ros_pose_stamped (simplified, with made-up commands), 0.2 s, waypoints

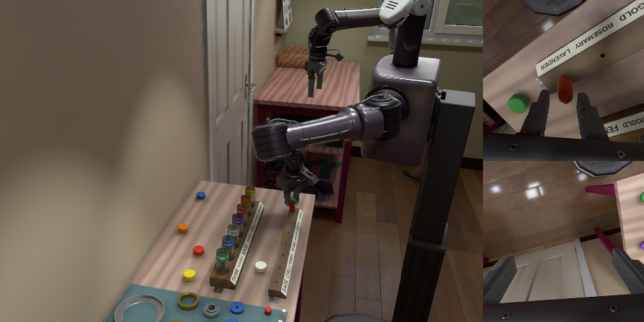R 397 -321 366, 0 0 -100, 0 100 0, 110. L 346 72 87, 6 -23 -97, 47 86 -18, 30. Base. Camera -45 1392 912, 36 -82 -44, -91 -41 1
right_pose: {position: {x: 0.3974, y: -0.3209, z: 0.3658}, orientation: {x: 0.000, y: -1.000, z: 0.000, w: 0.001}}
right_gripper: {position: 0.1100}
left_pose: {position: {x: 0.3459, y: 0.0725, z: 0.0868}, orientation: {x: 0.240, y: 0.963, z: -0.105, w: 0.056}}
left_gripper: {position: 0.0303}
base: {forward: 0.0000, left: 0.0000, turn_left: 0.000}

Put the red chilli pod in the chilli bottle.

right_pose: {position: {x: 0.3971, y: -0.3210, z: 0.3658}, orientation: {x: 0.000, y: -1.000, z: 0.000, w: 0.001}}
left_pose: {position: {x: 0.3456, y: 0.0721, z: 0.0843}, orientation: {x: 0.240, y: 0.963, z: -0.106, w: 0.056}}
base: {forward: 0.0001, left: 0.0000, turn_left: 0.000}
